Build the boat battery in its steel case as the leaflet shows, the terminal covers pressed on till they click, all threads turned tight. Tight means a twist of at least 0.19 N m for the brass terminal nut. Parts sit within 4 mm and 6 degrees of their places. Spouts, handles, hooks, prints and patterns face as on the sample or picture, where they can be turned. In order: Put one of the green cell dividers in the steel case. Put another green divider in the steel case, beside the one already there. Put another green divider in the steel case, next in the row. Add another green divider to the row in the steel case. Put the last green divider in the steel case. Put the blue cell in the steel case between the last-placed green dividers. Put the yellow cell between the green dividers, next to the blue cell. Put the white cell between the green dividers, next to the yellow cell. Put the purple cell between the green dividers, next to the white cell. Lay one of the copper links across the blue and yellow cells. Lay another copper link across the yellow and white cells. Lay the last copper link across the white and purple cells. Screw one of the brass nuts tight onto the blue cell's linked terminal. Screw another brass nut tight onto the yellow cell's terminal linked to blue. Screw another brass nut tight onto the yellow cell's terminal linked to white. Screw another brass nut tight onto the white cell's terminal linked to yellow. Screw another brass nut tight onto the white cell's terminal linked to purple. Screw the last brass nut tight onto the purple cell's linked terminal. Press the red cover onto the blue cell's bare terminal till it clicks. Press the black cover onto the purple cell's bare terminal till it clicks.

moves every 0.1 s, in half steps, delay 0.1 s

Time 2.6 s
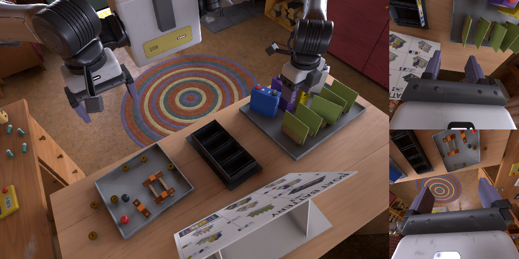C553 R443598341500600500413500451094e376570384 L556641380500600500585500552047e573597459

L535598522500496500500e529544521
L533594519500496500500e526544518
L530584517500496500500
L523564512500496500500
L515542508
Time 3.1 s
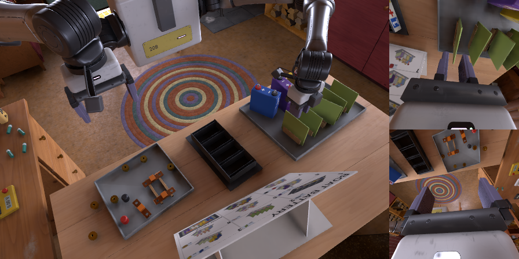C553 R443598341500600500413500451094e376569384 L564666385500600500583500555024e580608464

L507520505
hold
hold
L498516498
L498530498
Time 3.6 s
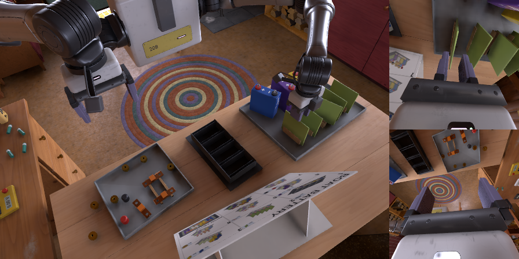C553 R443598341500600500413500451094e376569384 L566670386500600500583500556024e581611465

L498538500
L500536500
L500532500
L500524500
hold
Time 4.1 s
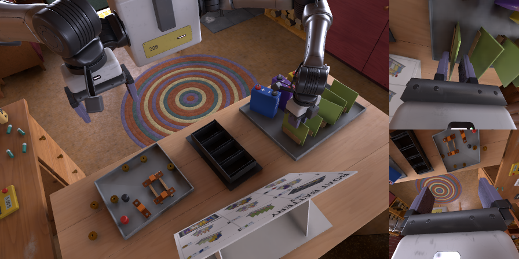C553 R443598341500600500413500451094e376569384 L566680386500600500583500556024e581616464

L500504500
hold
L500500500
L500500500500500500476
hold
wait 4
